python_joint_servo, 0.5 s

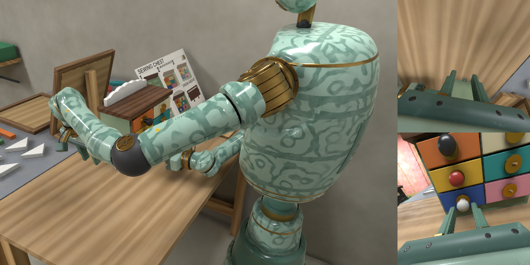R joints 23 -7 -76 67 -48 -79 -58, 455 100 64, 99 8 -11, 8 -100 0, 36. L joints 55 47 -47 77 112 -109 -32, 521 338 144, 2 -26 -97, 100 8 0, 35. Torso joints 416. Base. Camera -162 887 716, 43 -76 -49, -86 -51 5
right.servo_j([0.408, -0.118, -1.322, 1.170, -0.836, -1.375, -1.020])
right.gripper.move(0.036)
left.servo_j([0.967, 0.825, -0.820, 1.336, 1.946, -1.903, -0.550])
left.gripper.move(0.035)
torso.move(0.416)
base.move(0.000, 0.000, 0.000)

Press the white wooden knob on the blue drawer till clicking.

right.servo_j([0.414, -0.124, -1.322, 1.153, -0.844, -1.370, -1.004])
right.gripper.move(0.016)
